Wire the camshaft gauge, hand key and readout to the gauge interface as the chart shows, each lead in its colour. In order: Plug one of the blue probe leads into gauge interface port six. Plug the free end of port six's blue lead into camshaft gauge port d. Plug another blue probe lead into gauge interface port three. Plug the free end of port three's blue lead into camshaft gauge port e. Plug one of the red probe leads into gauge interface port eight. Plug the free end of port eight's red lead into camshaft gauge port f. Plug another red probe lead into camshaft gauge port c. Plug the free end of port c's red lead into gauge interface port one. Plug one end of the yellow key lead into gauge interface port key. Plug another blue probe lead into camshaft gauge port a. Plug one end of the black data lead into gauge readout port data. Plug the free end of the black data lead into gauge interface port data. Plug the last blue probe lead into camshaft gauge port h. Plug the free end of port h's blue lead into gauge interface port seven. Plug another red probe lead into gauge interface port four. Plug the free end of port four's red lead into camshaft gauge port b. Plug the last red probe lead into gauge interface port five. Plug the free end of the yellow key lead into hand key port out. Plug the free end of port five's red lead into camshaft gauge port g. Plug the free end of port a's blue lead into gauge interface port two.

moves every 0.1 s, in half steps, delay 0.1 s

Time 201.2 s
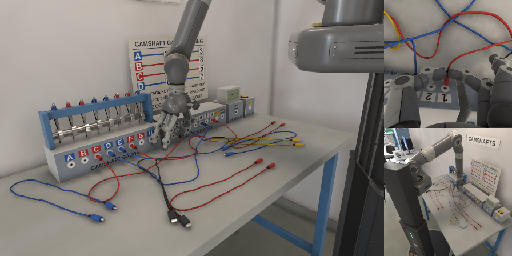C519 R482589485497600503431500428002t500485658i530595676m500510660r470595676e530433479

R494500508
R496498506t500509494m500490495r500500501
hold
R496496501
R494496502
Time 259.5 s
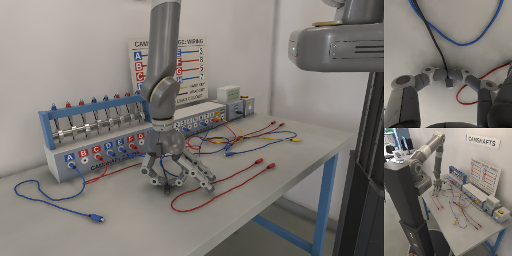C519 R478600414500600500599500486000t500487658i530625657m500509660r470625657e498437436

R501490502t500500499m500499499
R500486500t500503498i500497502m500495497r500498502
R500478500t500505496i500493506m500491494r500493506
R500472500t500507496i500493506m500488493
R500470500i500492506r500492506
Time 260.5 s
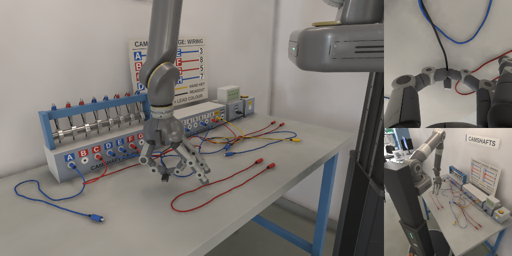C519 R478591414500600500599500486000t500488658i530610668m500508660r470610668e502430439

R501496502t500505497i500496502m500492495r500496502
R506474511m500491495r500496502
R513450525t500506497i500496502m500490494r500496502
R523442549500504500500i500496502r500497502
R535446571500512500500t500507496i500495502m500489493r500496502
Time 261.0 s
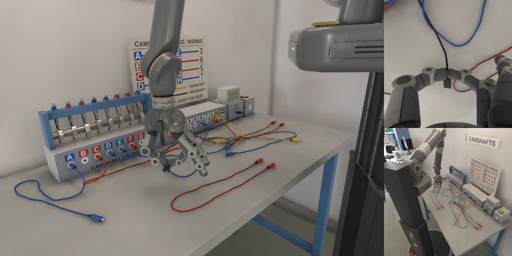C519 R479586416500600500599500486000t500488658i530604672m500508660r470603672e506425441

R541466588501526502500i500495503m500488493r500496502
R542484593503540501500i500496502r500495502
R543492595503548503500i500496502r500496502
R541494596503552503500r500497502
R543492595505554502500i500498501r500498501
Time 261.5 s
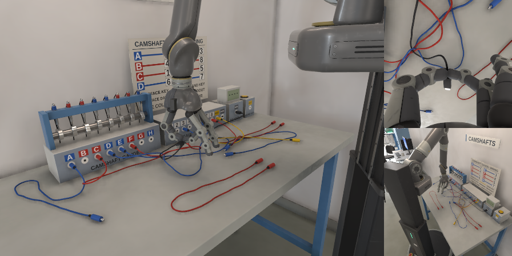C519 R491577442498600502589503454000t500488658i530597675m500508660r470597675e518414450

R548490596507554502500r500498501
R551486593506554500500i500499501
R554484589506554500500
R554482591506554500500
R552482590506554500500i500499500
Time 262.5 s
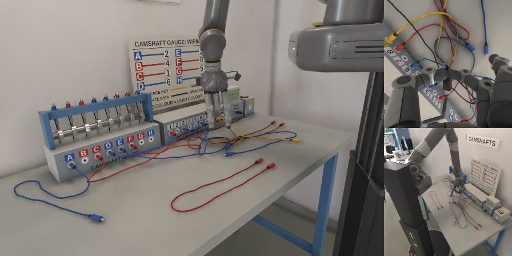C519 R520570492505599513505512401000t500488658i530594676m500507660r470595676e539407465

R568498580505554496500
R567498579506554498500
R567500579505554496500
R566508581504554494500
R558520584505550496500
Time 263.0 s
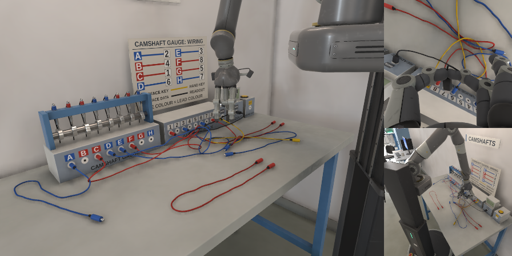C519 R539570514514598511455517412000t500488658i530594676m500507660r470595676e551410475

R538544580503540497500
R518562570501528497500
R498564551502514499500
R488556532
R487540517
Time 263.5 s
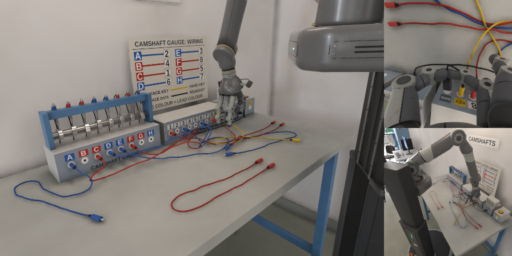C519 R545584532519598508433519429000t500488658i530594676m500507660r470595676e554426488

R489528512
R494516508
hold
hold
hold
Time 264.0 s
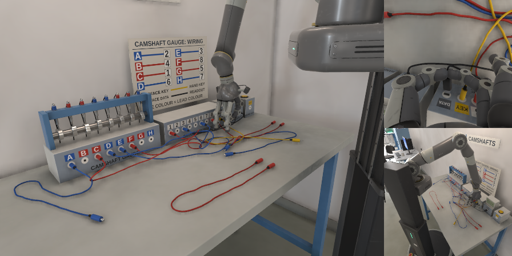C519 R544589534519598509433519428000t500488658i530594676m500507660r470595676e552432491

hold
R498510505
R497518510
R496522512
R496520512
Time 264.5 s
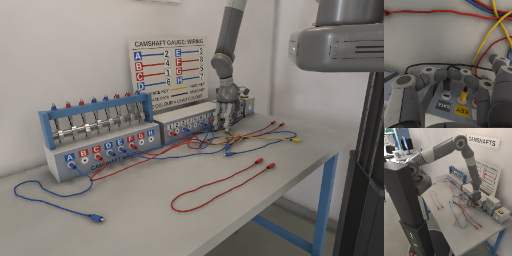C519 R543591535519598509433519428000t500488658i530594676m500507660r470595676e552434491

R496514508
hold
R498506505503504497500
hold
hold
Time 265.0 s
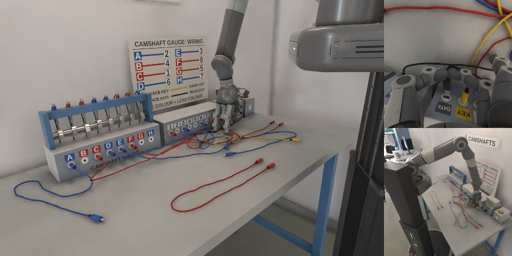C519 R543593536517598508434518427000t500488658i530594676m500507660r470596675e553436493

R496502508508504491500
R493500511511506490500
R489500512
R490504514
R492506513
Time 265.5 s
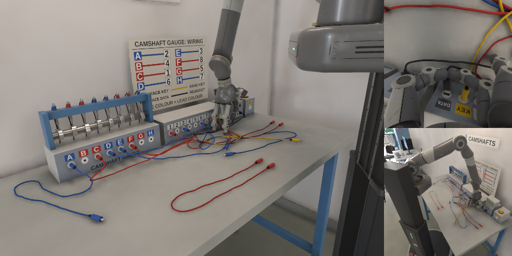C519 R542592537520597512434522428000t500488658i530594676m500507660r470598674e548436491

R491504516
R493504515504506494500
R494504515
R497502516
R497502516
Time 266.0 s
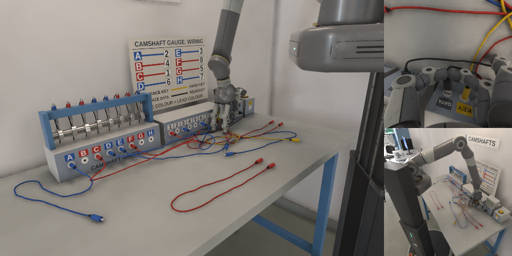C519 R541592538520597512434522428000t500488658i530594676m500507660r470600674e548437491

R494500513
R491498510
R486496507
R482494504
R480490503
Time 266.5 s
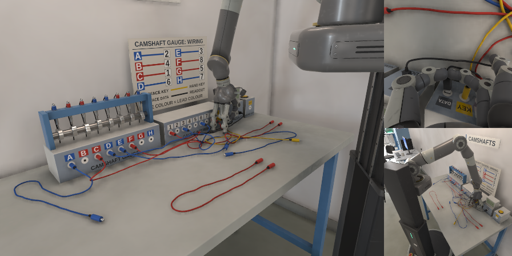C519 R541591538521597512434523429000t500488658i530594676m500507660r470599674e547436490

R479490501
R482492502
hold
hold
hold
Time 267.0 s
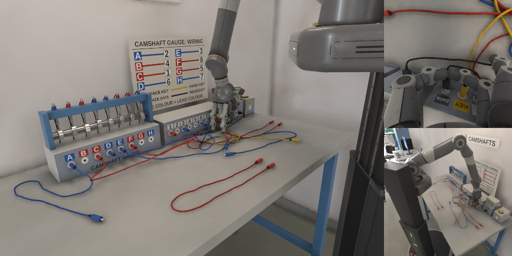C519 R540590537523597512433525430000t500487658i530594676m500507661r470595676e545435489

R480492505506498506500
R478490503512496511500
R480490503513496513500
R480494505510496511500t500509495m500488492
R479494512
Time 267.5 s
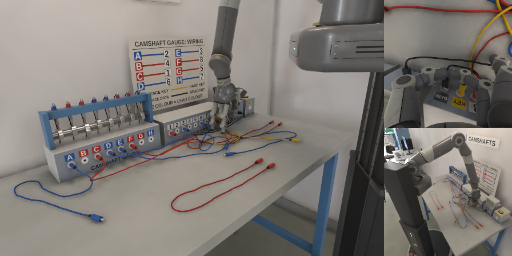C519 R539590537517597518433525430000t500487659i530594676m500507661r470595676e543433487

R474494517
R469494521
R467494522
hold
R470494519
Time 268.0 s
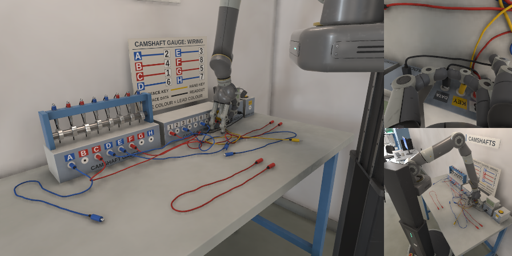C519 R539590537516597519433525430000t500487659i530594676m500507661r470594676e543433487

R475494513
R479494507503500503500
R482494504
R485494501
hold
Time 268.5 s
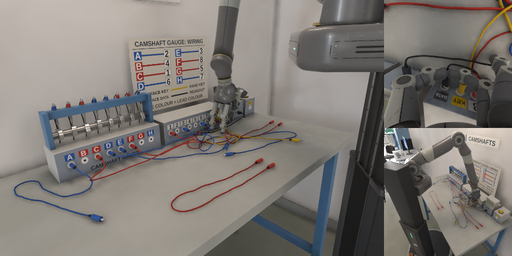C519 R539590537515597520433525430000t500487659i530594676m500507661r470594676e542432486

hold
hold
R481496500
R477496500
R472494505
R467496515
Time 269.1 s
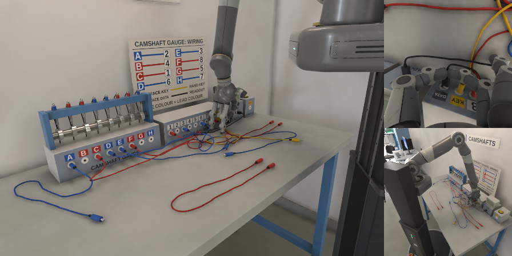C519 R539589536515597520433525430000t500487659i530594676m500507661r470594676e541432485

R463496521
R460494524
hold
R461494522
R467494514
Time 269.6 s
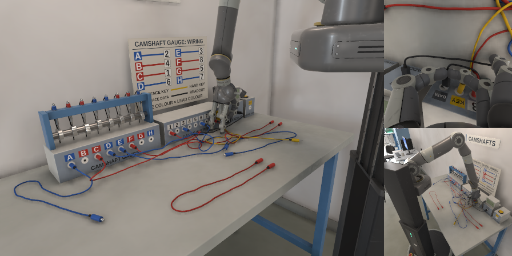C519 R538590536516597519432525431000t500487659i530594676m500507661r470594676e542433486

R475494507
R478494503
R481494500
hold
hold
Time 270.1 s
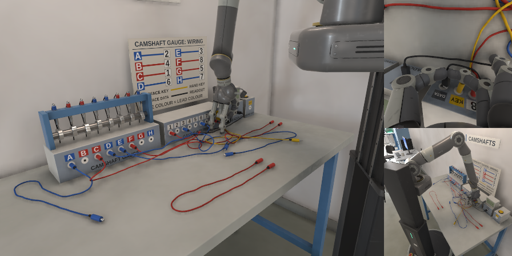C519 R538589536515597521433525430000t500487659i530594676m500507661r470594676e541431485

R484496501
hold
hold
R489498498
R496498493
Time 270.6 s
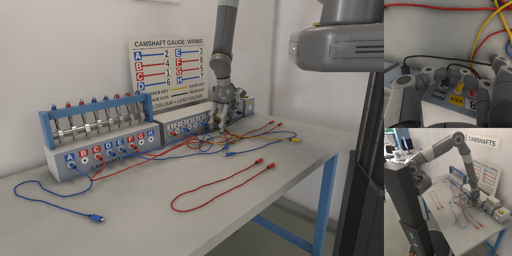C519 R538589536515597520433525430000t500487659i530594676m500507661r470594676e541431485

R502500493491500505500
R507500496480500511500
R514498504474500515500e631510557
R514498504472500516500e631522550
R511500502472500516500e622532541
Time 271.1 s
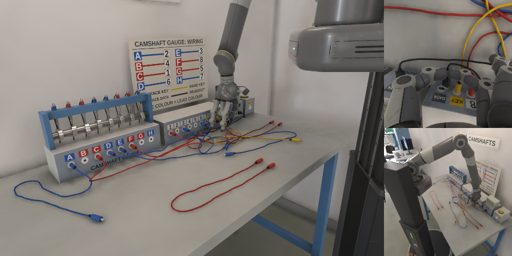C519 R539589535507600506432509427000t500487659i530594676m500507661r470594676e557431492

R511500501472500516500e608540533
R513500502472500516500e596546526
R513500502472500516500e583548520
R506500500481500513500e551536512
hold
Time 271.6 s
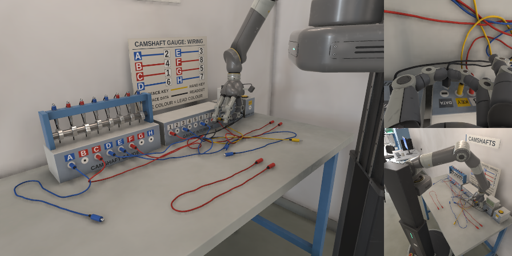C519 R542589534493598482433482428000t500487659i530594676m500507661r470594676e584442501

hold
hold
hold
R502500499498500501500
R500498500501500497500
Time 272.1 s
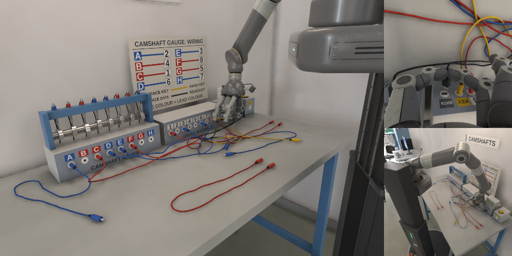C519 R542589534492598480433480429000t500487659i530594676m500507661r470594676e586444501

R498498501509500490500
R496498501516500486500
R496498501518498485500
R498498501518498483500
R498498501518498483500
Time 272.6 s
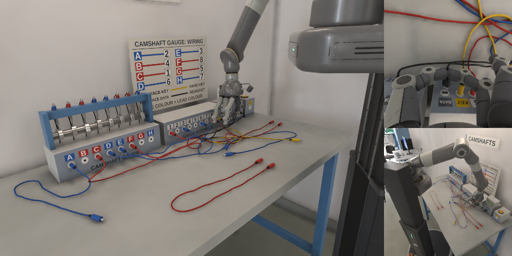C519 R542589535502600491432495427000t500487659i530594676m500507661r470594676e577439499

R496498501518498483500
R494498502518498483500
R496498501519498483500
R496498501519498483500
R496498501516498486500
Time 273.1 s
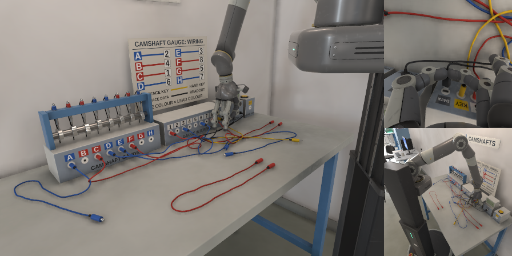C519 R541589536517598508434517427000t500487659i530594676m500507661r470594676e557433493

R495498504
R496498506
R493500511
R491500511
R496500508
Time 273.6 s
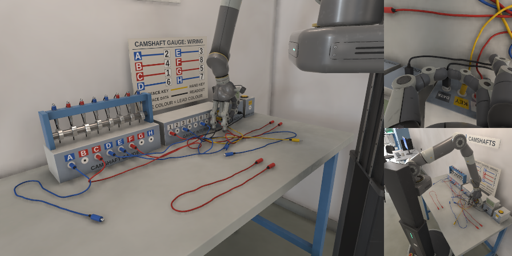C519 R540588538521597513436524427000t500487659i530594676m500507661r470594676e547433489

R500498506
R500498506
hold
R495500504
R492502501
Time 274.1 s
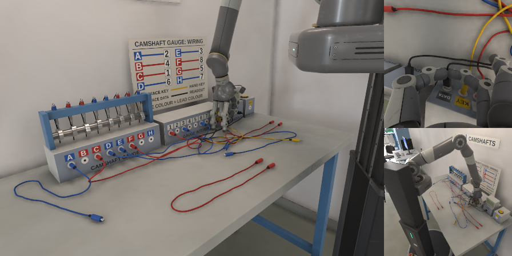C519 R540589538522597513436524427000t500488659i530594676m500508661r470595676e548434490

R487502498
R484502497
R485502499500500500500
hold
hold
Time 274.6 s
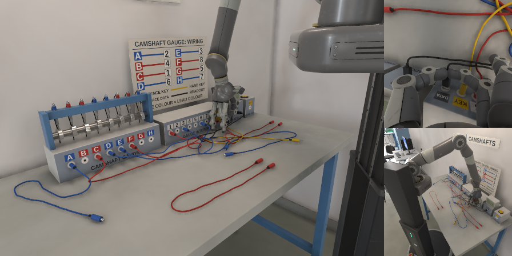C519 R539589537522597513435525428000t500487659i530594676m500507661r470595676e546434489

R486500503506496506500
R484500501510494511500
R484500501510494511500
R480498505508494510500
R476498510
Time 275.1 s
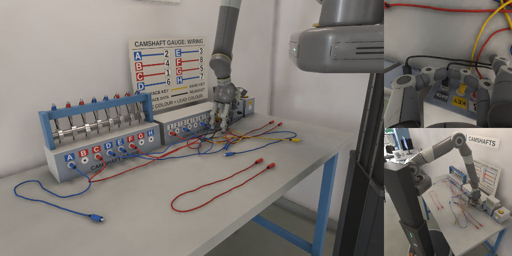C519 R539589537516597519435525428000t500487659i530594676m500507661r470595676e545432487

R472498516
R469498519
R465498522503496503500
hold
R467498520
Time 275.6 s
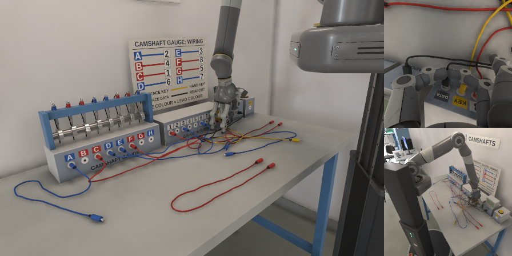C519 R539590537515597520434525429000t500487659i530594676m500507661r470595676e544433487

R471498514
R475498508
R479498505
R482498502
hold
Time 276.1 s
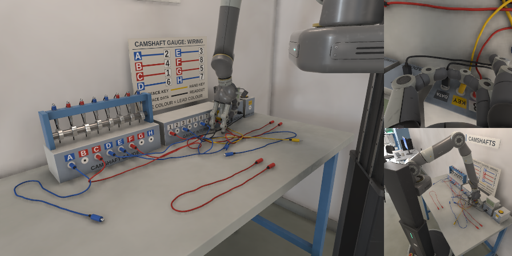C519 R539589537514597521434525429000t500487659i530594676m500507661r470595676e543432486

hold
R487498498
R493498492498498501500
R501498489494500496500
R511498488489504493500
R518496490487506492500
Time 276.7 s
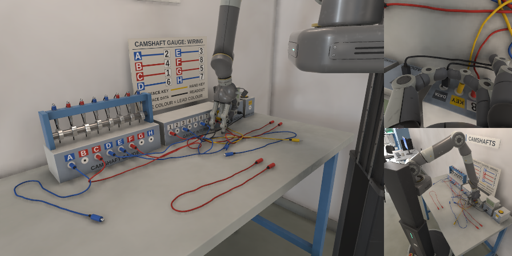C519 R539589536515597519435524428000t500487659i530594676m500507661r470595676e544431486

R516496492487506492500
R509498495490504495500
hold
hold
hold
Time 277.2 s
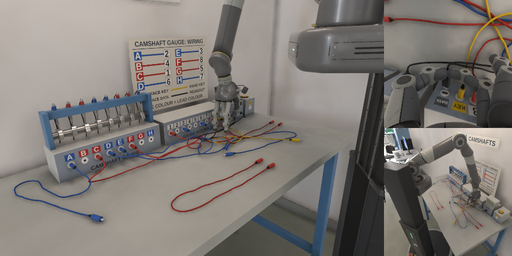C519 R542588534521597510433521429000t500487659i530594676m500507661r470595676e550432490

hold
R502500499
hold
R502500499
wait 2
R493496504504500499500
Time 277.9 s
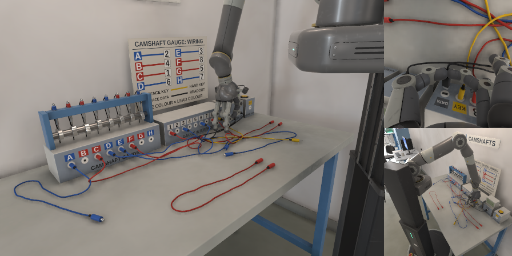C519 R543589534521597510433521429000t500487659i530594676m500507661r470595676e550432490

R485494511505498496500
R485494511505498496500
R492498507501500497500
R492500509
R491500510
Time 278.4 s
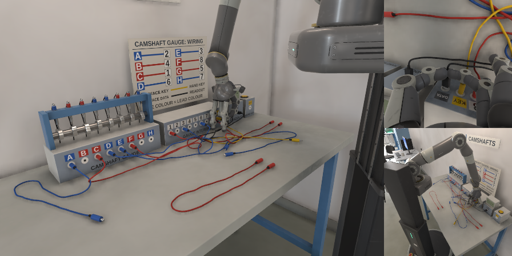C519 R540588536523597512434524429000t500487659i530594676m500507661r470595676e547433489

R494500508
R498498507
R499498509
R499498509
R496500508
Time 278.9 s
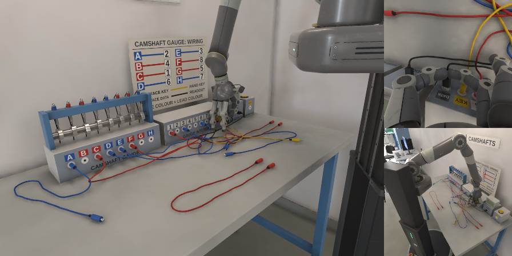C519 R540588537523597512434524429000t500487659i530594676m500507661r470595676e547434489

R491502505
R486504503
R484504503
R486502503
hold
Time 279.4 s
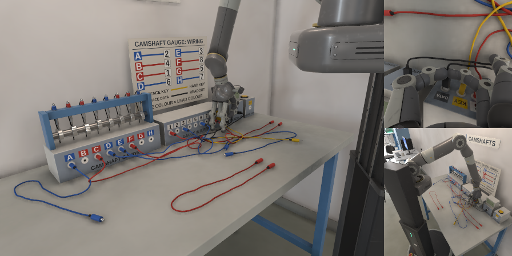C519 R539589537523597512434524429000t500487659i530594676m500507661r470595676e547434489

hold
R487502505506496506500
R485502505512494511500
R487500505513494513500
R487498505508494510500
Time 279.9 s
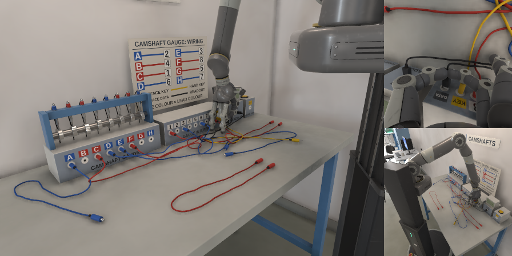C519 R539589537518597517433525430000t500487659i530594676m500507661r470595676e545433488

R482498508504496507500
R478498516
R475496519
R471496520
hold
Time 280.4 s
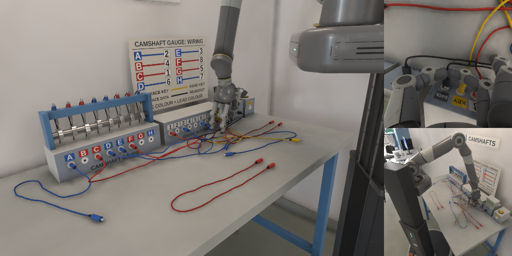C519 R539590537515597520433524430000t500487659i530594676m500507661r470595676e545432487

R472496516
R477496512
R481496506
R484496503
R487496500
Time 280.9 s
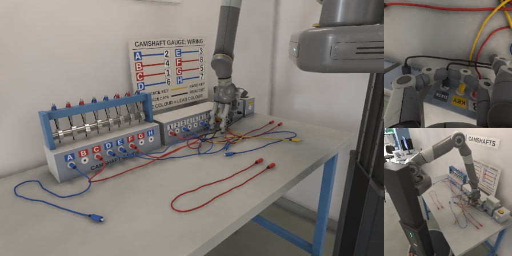C519 R539589537514597520434524429000t500487659i530594676m500507661r470595676e544432487

hold
R490498501
hold
hold
R486498503
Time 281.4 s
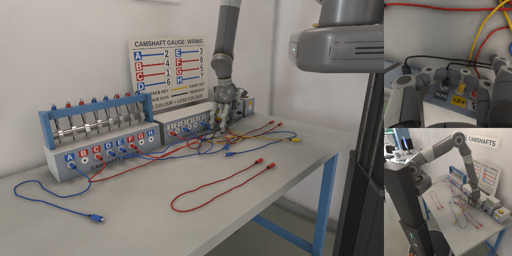C519 R539589537514597520434524429000t500487659i530594676m500507661r470595676e544431486

R482498504
R476498510
R470498517
R467496522
R462496526
hold
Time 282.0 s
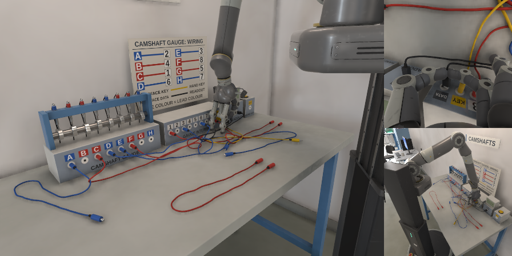C519 R539589537515597519433524430000t500487659i530594676m500507661r470595676e544432487

R463496521
R471496514
R477496506
R480496503
R484496501
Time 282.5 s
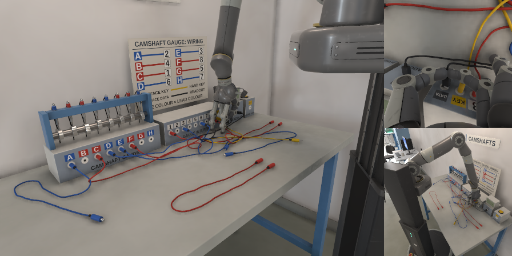C519 R539589537514597520433524430000t500487659i530594676m500507661r470595676e544432487

R485498501
hold
hold
R490498497
R497498492500498500500
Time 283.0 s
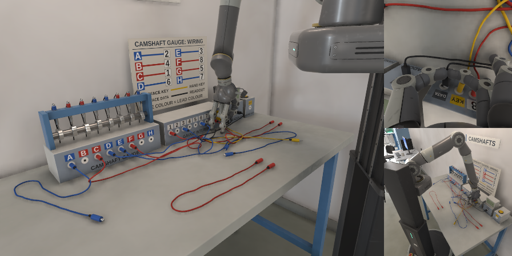C519 R539589536514597520433524430000t500487659i530594676m500507661r470595676e543431486

R506500492494500496500
R514500493489502493500
R521498495487504492500
R520498495487504492500
R511498496492504494500e527508516
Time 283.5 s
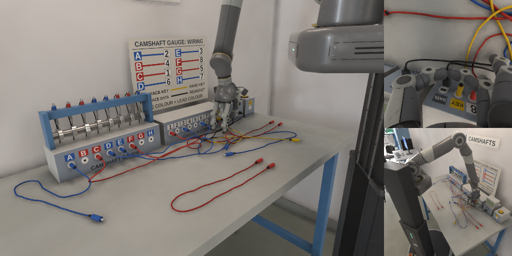C519 R541589534518597514434522429000t500487659i530594676m500507661r470595676e548432489

Re515502507
hold
hold
R508478491
R521456482499500503500
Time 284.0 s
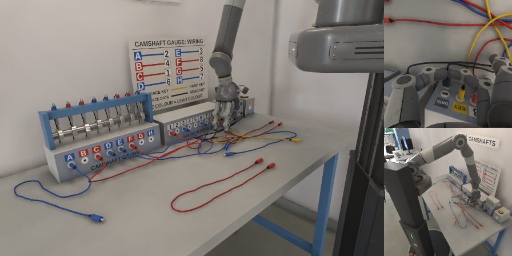C519 R543589534521597510433521429000t500487659i530594676m500507661r470595676e551432490

R552450478493504511500e563444493
R580458481487508519500e600450502
R590464505484508522500e625466508
R589468527484508522500e635484511
R576504531485510524500e635522524
